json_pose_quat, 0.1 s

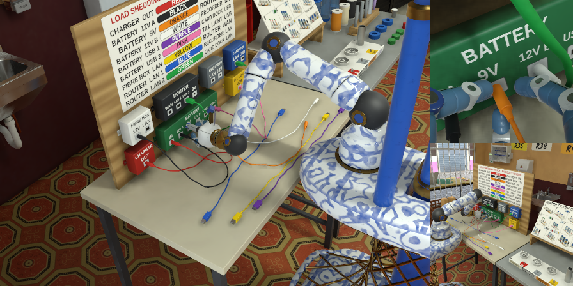R 627 126 66, 93 -27 -26, -38 -62 -69, 26, tips 0 -18 145, 20 12 147, -19 11 147. Base. Camera -273 1089 975, 52 -61 -60, -80 -60 -8
{"arm": {"position": [0.627, 0.126, 0.066], "rotation": [0.153, -0.683, 0.407, -0.587], "gripper": 0.026, "thumb": [0.000, -0.018, 0.145], "index": [0.020, 0.012, 0.147], "middle": [-0.019, 0.011, 0.147]}, "base": [0.000, 0.000, 0.000]}

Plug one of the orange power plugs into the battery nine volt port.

{"arm": {"position": [0.630, 0.126, 0.067], "rotation": [0.153, -0.681, 0.408, -0.589], "gripper": 0.042, "thumb": [0.000, -0.043, 0.151], "index": [0.020, 0.011, 0.146]}}
